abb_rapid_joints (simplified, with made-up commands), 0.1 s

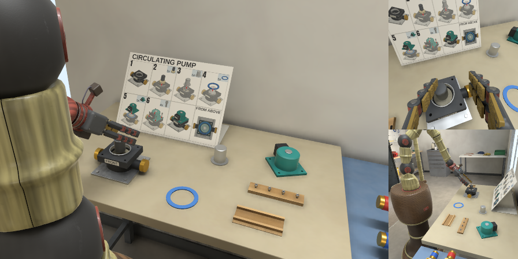R joints -59 7 36 114 -102 43 -28, 465 360 146, 79 1 -62, 1 -100 -1, 68. Torso joints 255. Base. Camera -78 -266 618, 72 49 -49, 58 -81 4
MoveAbsJ [-58.6,7.2,35.9,113.6,-102.3,42.9,-28.5], v10, fine, tool0;
g_MoveTo 67.7;
Set_torso [255.1];
Set_base [0.0,0.0,0.0];

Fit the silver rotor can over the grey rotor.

MoveAbsJ [-52.0,8.0,36.9,112.2,-104.6,43.6,-27.3], v400, fine, tool0;
g_MoveTo 84.8;
